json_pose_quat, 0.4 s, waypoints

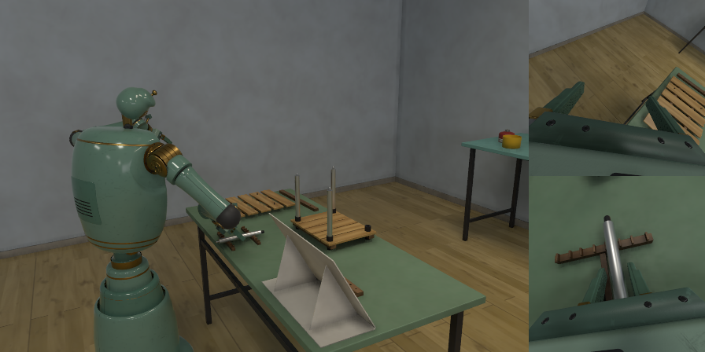R 410 -275 26, 59 -28 -76, -42 -91 0, 38. L 533 408 364, 77 17 -61, 20 -98 -1, 110. Base. Camera -896 -1576 828, 72 63 -28, 65 -76 -4
{"right": {"position": [0.410, -0.275, 0.026], "rotation": [0.077, 0.915, -0.203, 0.339], "gripper": 0.038}, "left": {"position": [0.533, 0.408, 0.364], "rotation": [0.048, -0.893, -0.090, -0.438], "gripper": 0.110}, "base": [0.000, 0.000, 0.000]}

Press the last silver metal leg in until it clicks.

{"right": {"position": [0.410, -0.275, 0.025], "rotation": [0.077, 0.915, -0.203, 0.340], "gripper": 0.011}}
